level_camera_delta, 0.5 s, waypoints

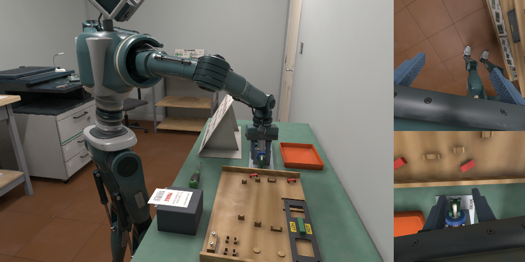R 233 451 927, 0 100 0, -100 0 2, 42. L -280 262 1588, 0 100 0, 62 0 -78, 110. Base. Camera 532, 0 35 94, 100 1 0

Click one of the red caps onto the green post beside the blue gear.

R475530462500466501500 L500500500
